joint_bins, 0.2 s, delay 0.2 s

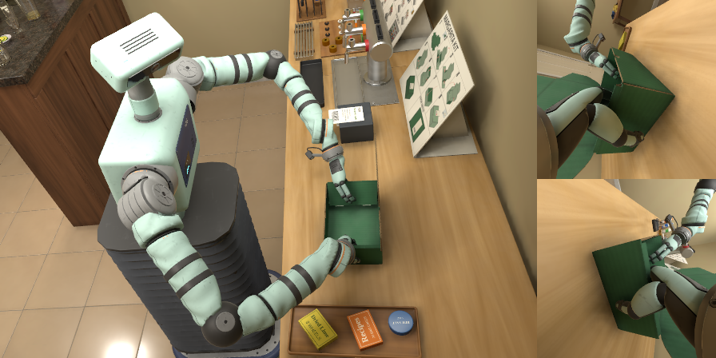R joints 38 53 -42 97 98 -55 -60, 504 -178 29, 45 5 -89, -10 99 0, 3, tips 12 33 103, 16 49 104, 5 48 102. L joints 65 49 -79 98 75 -23 -25, 505 44 38, 43 -14 -89, 0 99 -15, 40, tips 13 -15 105, 18 -69 105, 4 -67 105. Torso joints 256. Base. Camera 490 -916 1116, -15 69 -71, 98 4 -18

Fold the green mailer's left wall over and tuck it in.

128 128 128 128 128 128 128 0 128 128 128 128 128 128 128 128 128 129 125 129 129 116 112 144 82 128 125 128 128 130 128 128 129 128 128 128 128 128
